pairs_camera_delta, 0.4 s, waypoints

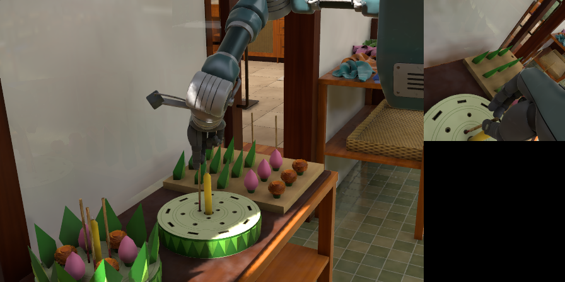R -34 41 1135, -7 89 44, 0 -44 90, 10, tips 14 30 124, 16 59 125, 4 52 123, -10 40 66, -21 39 59. Base. Camera 601, -4 -94 -34

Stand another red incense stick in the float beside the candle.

position x=+0 y=-22 z=-7 grip=-1 thumb thumb_x=+0 thumb_y=+1 thumb_z=+0 index index_x=+0 index_y=+1 index_z=+0 middle middle_x=+0 middle_y=+0 middle_z=+0 ring ring_x=+0 ring_y=+0 ring_z=+0 little little_x=+0 little_y=+0 little_z=+0 | base forward=+0 left=+0 turn_left=+0.0
